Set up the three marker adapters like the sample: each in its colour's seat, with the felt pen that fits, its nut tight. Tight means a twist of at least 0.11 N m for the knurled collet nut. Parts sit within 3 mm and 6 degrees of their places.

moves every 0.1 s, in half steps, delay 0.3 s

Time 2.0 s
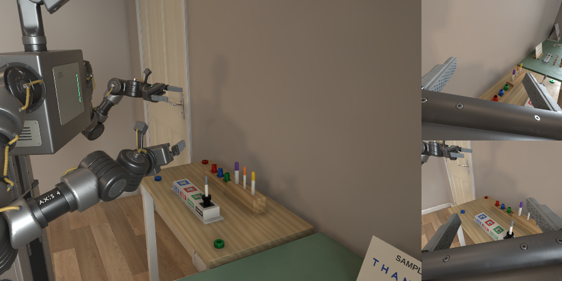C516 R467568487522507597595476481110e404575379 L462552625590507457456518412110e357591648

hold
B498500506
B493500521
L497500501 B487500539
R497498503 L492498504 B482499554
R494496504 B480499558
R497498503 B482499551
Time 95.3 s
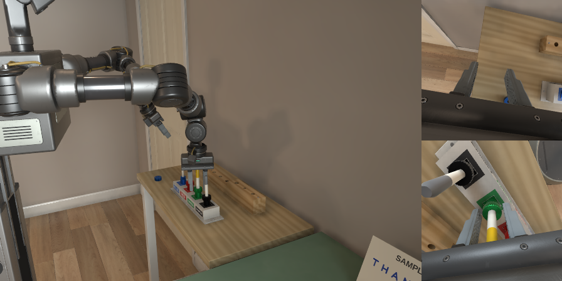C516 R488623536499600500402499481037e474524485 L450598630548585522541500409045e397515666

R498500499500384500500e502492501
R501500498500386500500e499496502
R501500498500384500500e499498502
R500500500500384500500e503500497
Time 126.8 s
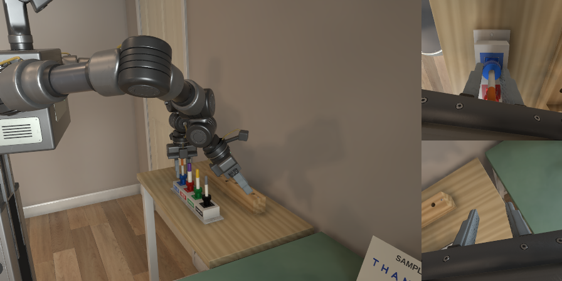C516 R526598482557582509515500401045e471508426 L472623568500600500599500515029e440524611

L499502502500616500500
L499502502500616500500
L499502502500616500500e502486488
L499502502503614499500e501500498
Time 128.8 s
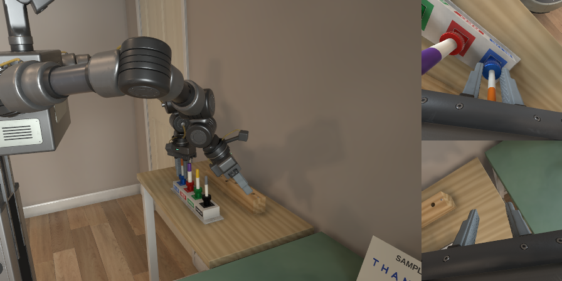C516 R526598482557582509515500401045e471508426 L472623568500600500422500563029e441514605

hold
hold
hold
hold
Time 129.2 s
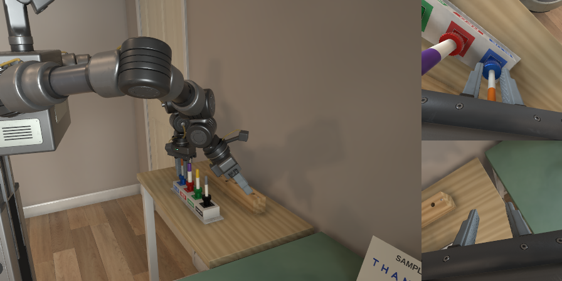C516 R526598482557582509515500401045e471508426 L472623568500600499422500563029e441514605

hold
hold
hold
hold
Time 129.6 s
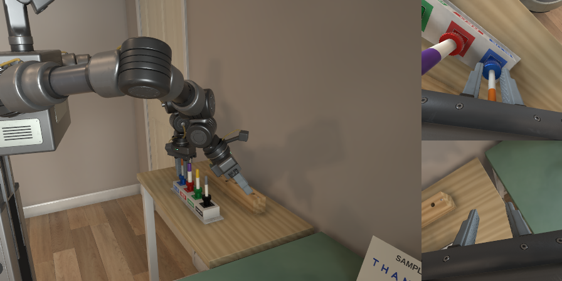C516 R526598482557582509515500401045e471508425 L472623568500600499422500563029e441514605

hold
hold
hold
L500500500502500501508
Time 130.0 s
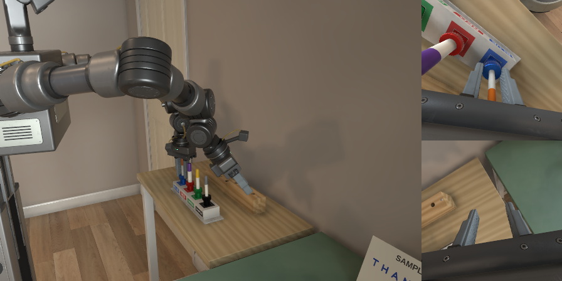C516 R526598482557582509515500401045e471508425 L472623568500600499422500563029e441514605

hold
hold
hold
L500500500500488500500
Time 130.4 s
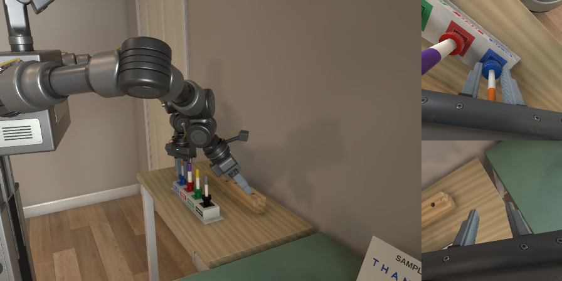C516 R526598482557582509515500401045e471508425 L472623568500600500422500563036e441514605

L500500500500446500500
L500500500500406500500
L497500501500386500500
L498500499501386498500
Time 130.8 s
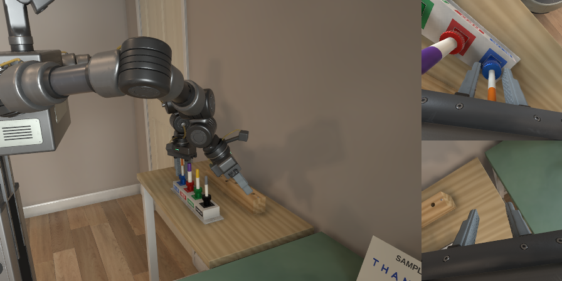C516 R526598482557582509515500401045e471508426 L472623568500600500418500557037e441514605

L500500500501384498500
L500500500500384500500
L500500500500384500500
L500500500500384500500
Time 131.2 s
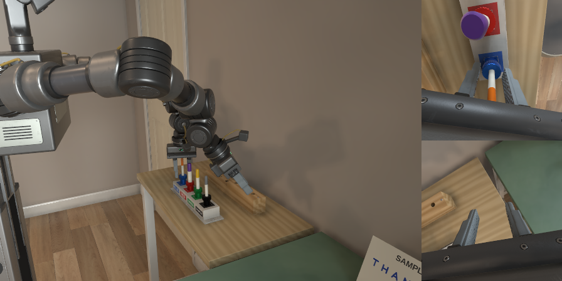C516 R526598482557582509515500401045e471508426 L472623568500600500402500480037e441520609

L500500500500386500500
L500500500500386500500
L500500500500384500500e499520504
L498500499500384500500e499504502
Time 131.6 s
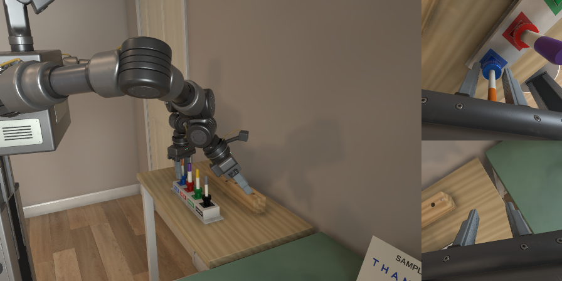C516 R526598482557582509515500401045e471508425 L472623568500600500450500413037e440526612

L498500499500384500500
L500498500500386500500e499500502
L499500502500384500500e503498497
L500498500500386500500e504492495
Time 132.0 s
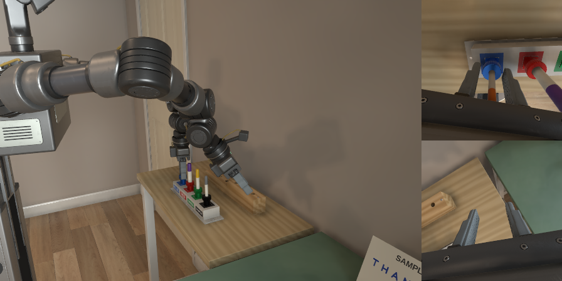C516 R526598482557582509515500401045e471508425 L472623568500600500531500405037e439530613

L498500499500384500500e500496500
L498500499500384500500e500496500
L500500500500384500500e500502500
L500498500500384500500e500502500
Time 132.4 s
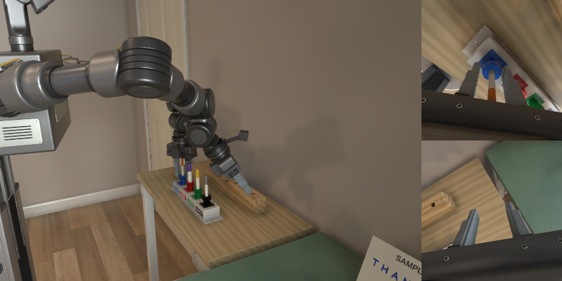C516 R526598482557582509515500401045e471508425 L472623568500600500595500468037e439530613

L500500500500384500500e500502500
L500500500500386500500e500502500
L500500500499384502500e501500498
L500500500499398502500e501496498
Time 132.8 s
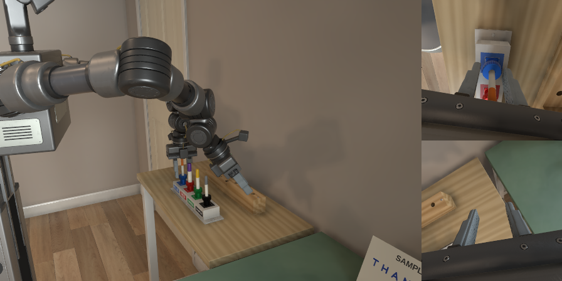C516 R526598482557582509515500401045e471508425 L472623568500600500587500549037e439530613

L500500500500440500500
hold
hold
L497500501500500500489
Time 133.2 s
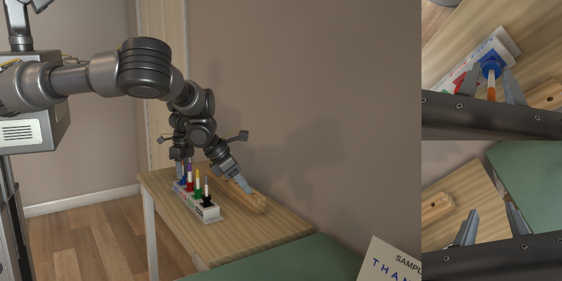C516 R526598482557582509515500401045e470508425 L472623568500600500537500593037e439530613

hold
hold
hold
hold
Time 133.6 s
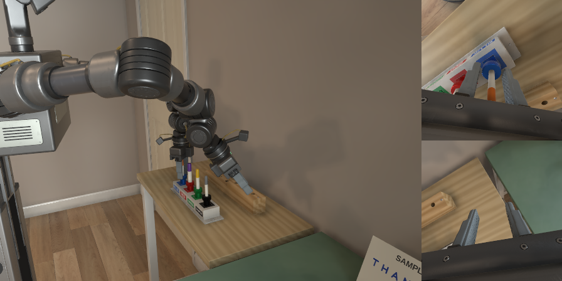C516 R526598482557582509515500401045e470508425 L471623568500600500536500593037e439530613

hold
L500500500500514500494
L500500500500556500500
L500500500500596500500
L500500500500612500500e504468489
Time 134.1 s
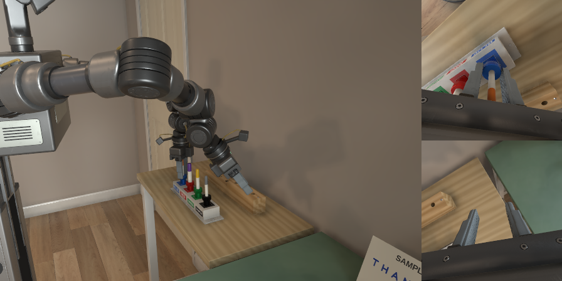C516 R526598482557582509515500401045e470508425 L471623568500600500536500593029e439530613

L500500500500614500500
L500502500500616500500
L500502500500616500500
L500502500500614500500e505470487
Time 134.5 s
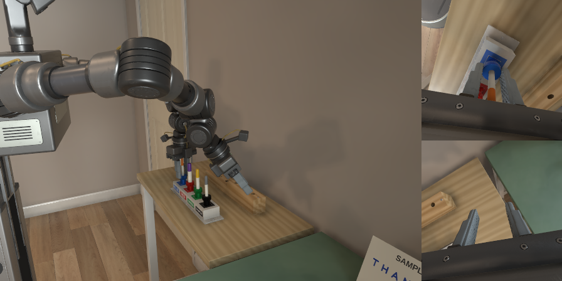C516 R526598482557582509515500401045e471508425 L472623568500600500586500551029e440524611

L500502500500616500500
L498502499500616500500
L498502499500616500500
L498502499500614500500e502486490
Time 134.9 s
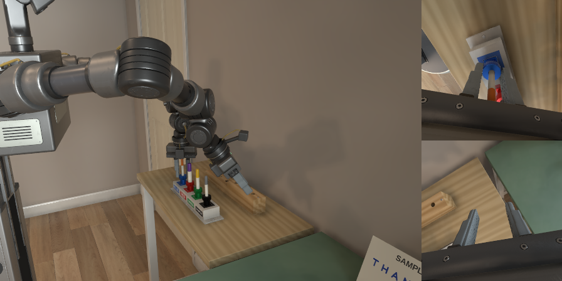C516 R526598482557582509515500401045e471508425 L472623568500600500598500480029e441520609

L498502499500616500500e501500498
L498502499500616500500
L497502501500616500500e500500500
L497502501500616500500e499510508
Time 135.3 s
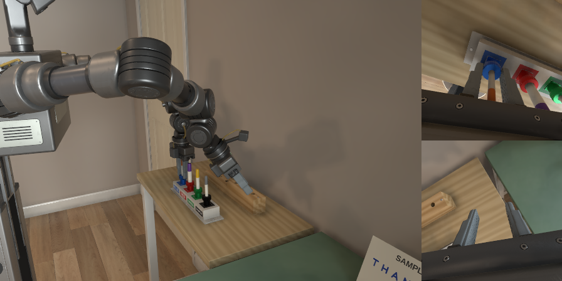C516 R526598482557582509515500401045e470508425 L472623568500600500542500409029e441516606

L497502501499616502500
L499502502499614502500e500500500
L499502502500614500500e499504502
L499502502500616500500e500502500
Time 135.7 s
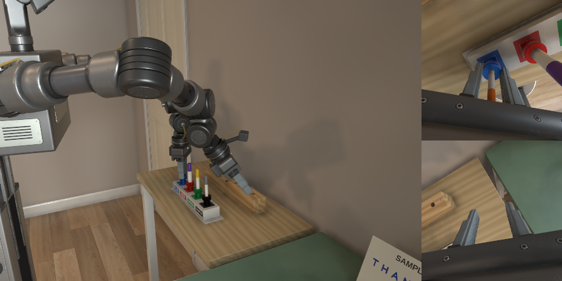C516 R526598482557582509515500401045e471508425 L472623568501600500469500405029e441516606

L499502502500618500500e500502500
L500502500500618500500e501500498
L500500500500616500500e500500500
L500500500500616500500
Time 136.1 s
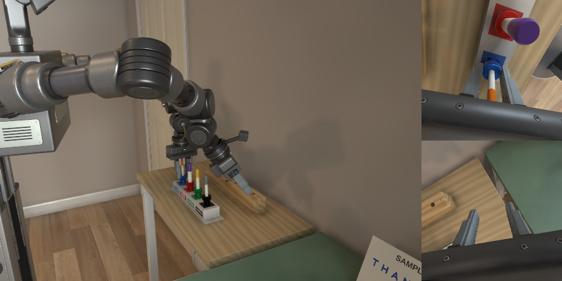C516 R526598482557582509515500401045e470508425 L472624568500600500409500458029e441515606

L498500499500604500500
L498500499500562500500
L499500502500522500500
L499500502500504500500
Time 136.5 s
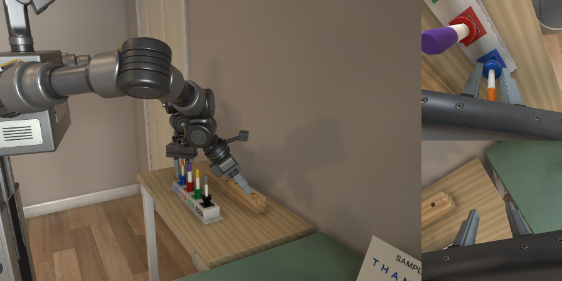C516 R526598482557582509515500401045e470508425 L472624568500600500412500548030e441514605

hold
hold
hold
hold
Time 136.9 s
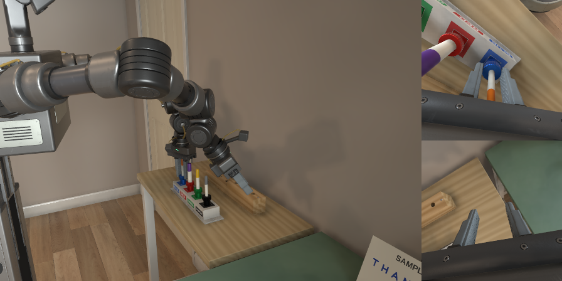C516 R526598482557582509515500401045e470508425 L472624568500600500422500563029e441513604

hold
hold
hold
hold
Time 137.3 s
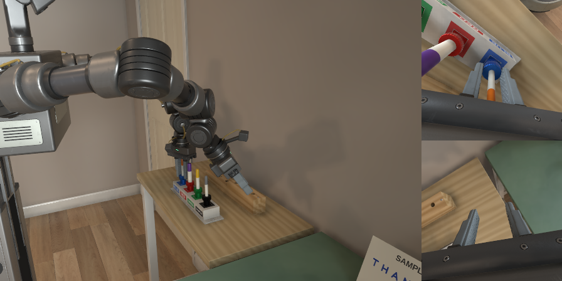C516 R526598482557582509515500401045e470508425 L472624568500600500422500563029e441513604

hold
hold
hold
hold
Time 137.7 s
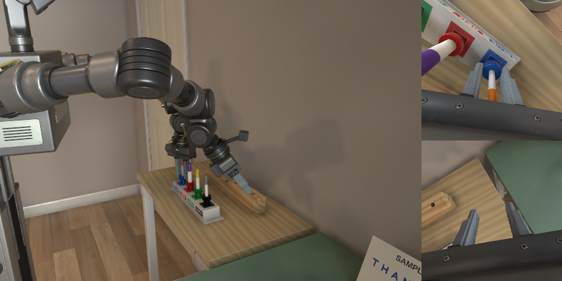C516 R526598482557582509515500401045e470508425 L472624568500600500422500563029e441513604

hold
hold
L499500502500500500516
hold
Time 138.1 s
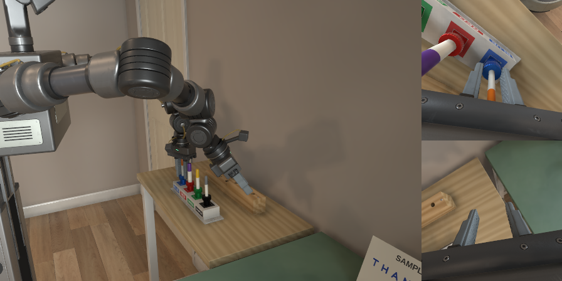C516 R526598482557582509515500401045e470508425 L472624568500600500422500563029e441513604

hold
L500500500
hold
hold
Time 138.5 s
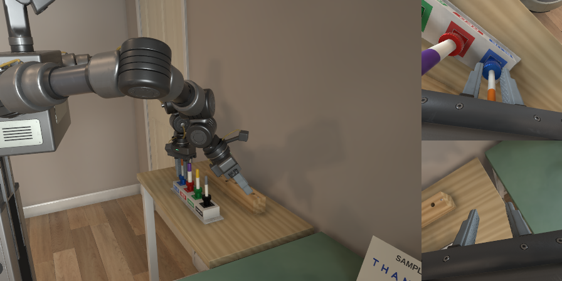C516 R526598482557582509515500401045e470508425 L472624568500600499422500563042e441513605

L500492500500494500500
L500482500500484500500
L500462500500464500500
L498440499500440500500
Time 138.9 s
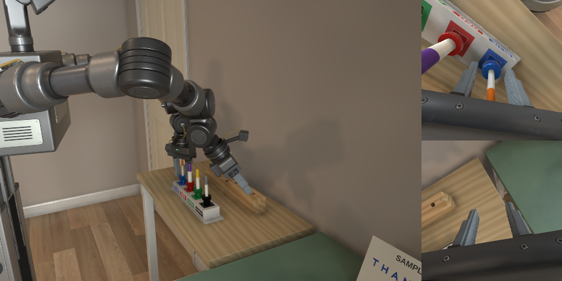C516 R526598482557582509515500401045e470508425 L472624568500600500422500563045e441513604

L500424500500426500500
L498422499500426500500
L497432509500430500500
L490450526502436501500
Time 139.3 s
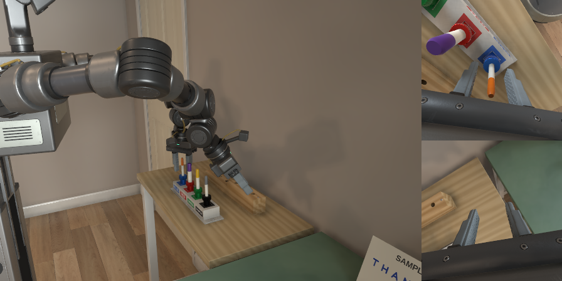C516 R526598482557582509515500401045e470508425 L472616568500600500409500541045e440509607

L482468549494434500500
L476482566479422494500
L474490578471416487500
L474496584468412482500
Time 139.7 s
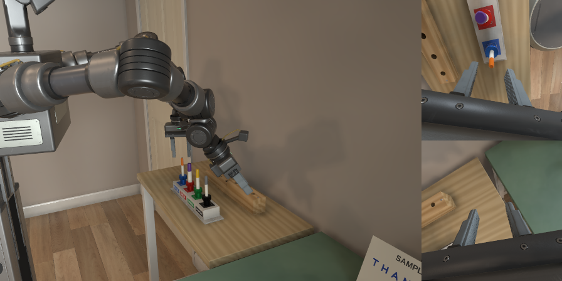C516 R526598482557582509515500401045e470508425 L471602570501600500400501491045e437502613

L476496583470412476500
L479496582474412471500e400530617
L481496582482414468500e410526590
L481498582488418468500e425524566
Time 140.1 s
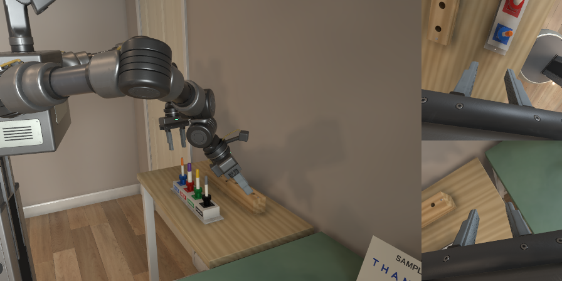C516 R526598482557582509515500401045e470508425 L466599585513598486423501437045e424506641

L484498569491434473500e449518541
L490498550494452481500
L496498528500474489500
L498500510501490496500
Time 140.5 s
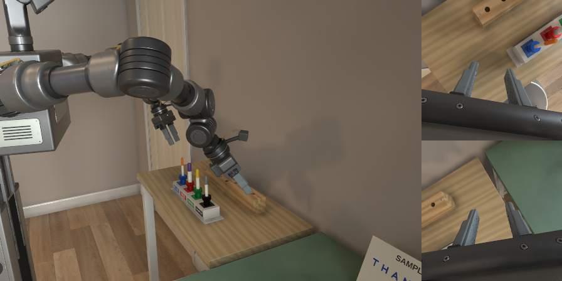C516 R526598482557582509515500401045e471508425 L461599603543590489474501403045e405512661

hold
hold
hold
hold
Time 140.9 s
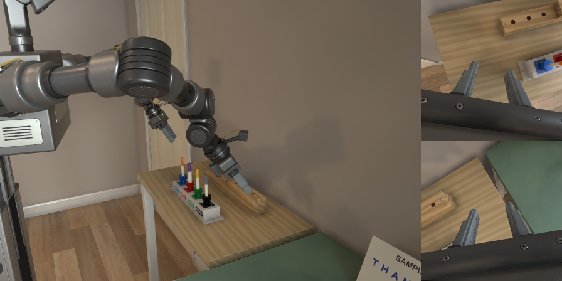C516 R526598482557582509515500401045e470508425 L460598610553585499498500400045e401513664

hold
hold
hold
hold
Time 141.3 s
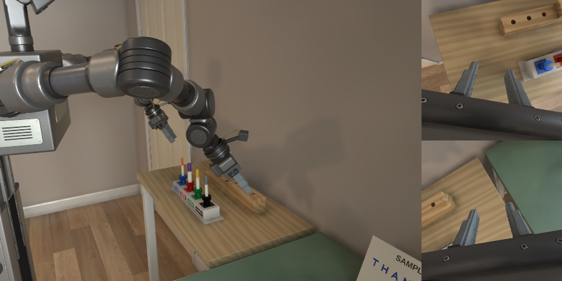C516 R526598482557582509515500401045e470508425 L460599610553585499498500400045e401513663

hold
hold
hold
hold
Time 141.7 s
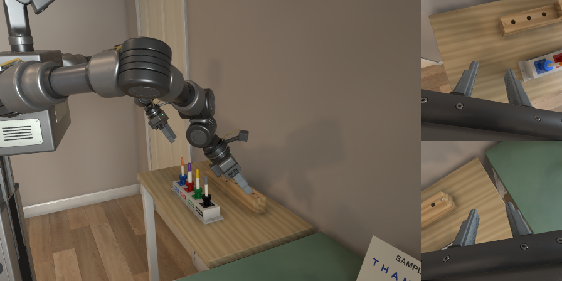C516 R526598482557582509515500401045e471508425 L460598610553585499497500400045e401513663

hold
hold
hold
hold
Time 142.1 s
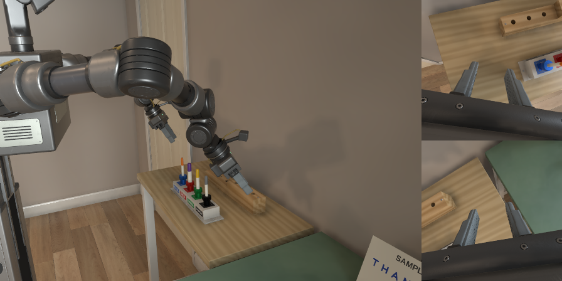C516 R526598482557582509515500401045e471508425 L460598610553585499497500400045e401513663

done
